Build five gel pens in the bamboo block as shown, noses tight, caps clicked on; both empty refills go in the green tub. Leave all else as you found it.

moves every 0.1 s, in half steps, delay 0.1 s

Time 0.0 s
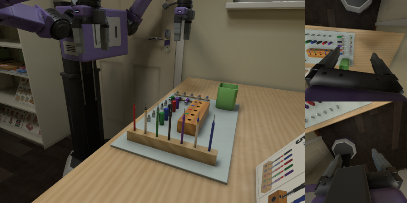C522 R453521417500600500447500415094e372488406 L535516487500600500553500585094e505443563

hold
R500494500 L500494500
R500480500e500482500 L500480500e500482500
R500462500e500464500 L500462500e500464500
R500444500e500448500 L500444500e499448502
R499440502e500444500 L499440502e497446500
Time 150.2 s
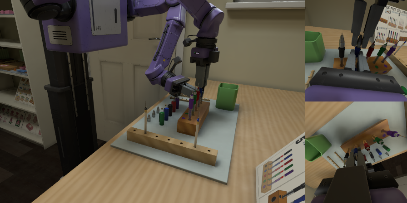C522 R545549418500600500422500438012e479453387 L546559417574521436434500425012e528475488

R499502502500614500500e502478538
R499502502500590500510
R500502500502554501508
R500502500
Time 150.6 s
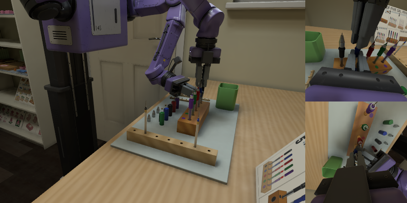C522 R545549418500600500400500505016e479449394 L546559417574521436434500425012e528475488

R503500500500506500500
R500500500500496500500
R500500500500458500500
R499498502500412500500
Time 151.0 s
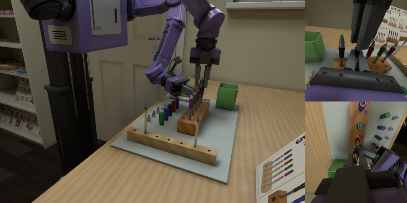C522 R545550418500600500401500516020e479449395 L546559417574521436434500425012e528475488

R500500500500378500500e499526457
R500500500500366500500
R501500498500364500500e499538450
R500500500500364500500
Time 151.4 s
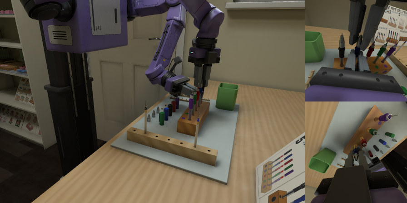C522 R545550419500600500411500455020e479452389 L546559417574521436434500425012e528475488

R500500500500364500500
R500500500500364500500e497534466
R500500500500364500500
R500500500500364500500e497542466
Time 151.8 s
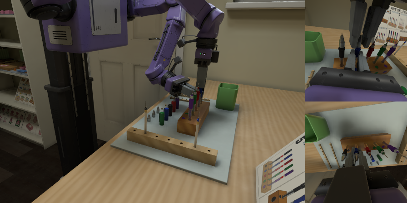C522 R545549419500600500474500404020e479458383 L546559417574521436434500425012e528475488

R500500500500364500500
R500500500500364500500e497540473
R500500500500366500500
R500500500500366500500e496540478
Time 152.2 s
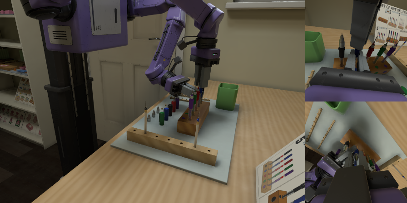C522 R545549419500600500554500416020e478465377 L546559417574521436434500425012e528475488

R500500500500364500500
R500500500500364500500e495544479
R500500500500364500500
R500500500500364500500
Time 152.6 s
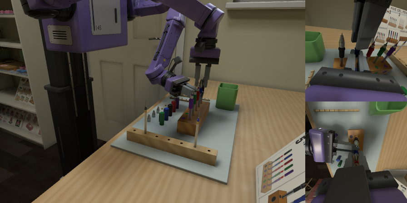C522 R545549418500600500599500483020e478472374 L546559417574521436434500425012e528475488

R500500500500364500500e497534490
R500500500500364500500
R500500500500364500500e495540489
R500500500500364500500
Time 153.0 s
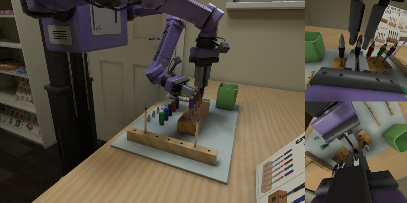C522 R545549419500600500579500562020e477478372 L546559417574521436434500425012e528475488

R500500500500366500500e498536496
R500502500500368500500
R500500500500386500500
R500500500500410500500e498524499
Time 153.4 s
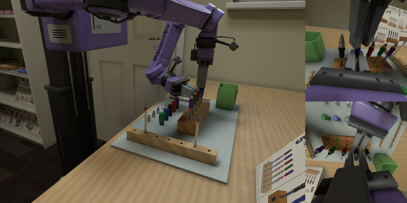C522 R545549419500600500508500600020e477484371 L546559417574521436434500425012e528475488

R499500502500446500500
R500500500
hold
hold
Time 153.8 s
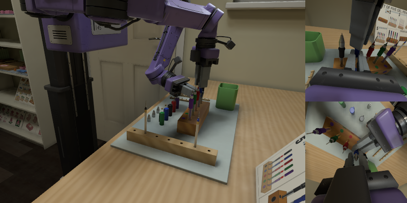C522 R545549419500600500466500594020e476487371 L546559417574521436434500425012e528475488

R500500500500500500500
hold
R500500500500500500480
hold
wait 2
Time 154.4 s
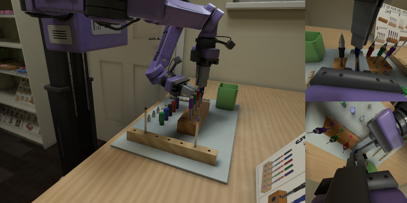C522 R545549418500600500466500594011e476487371 L546559417574521436434500425012e528475488

R500500500502504501500
R500500500502542501500
R500500500500586500500
R499500502500622500500e503470500
R499500502500634500500
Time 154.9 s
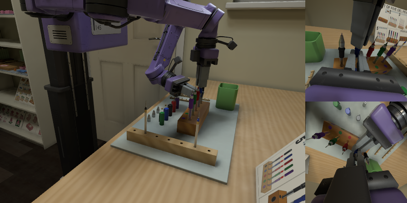C522 R545549418500600500487500599011e477485371 L546559417574521436434500425012e528475488

R500500500500636500500e502470504
R500500500500636500500
R500500500500636500500e504468508
R500500500500636500500
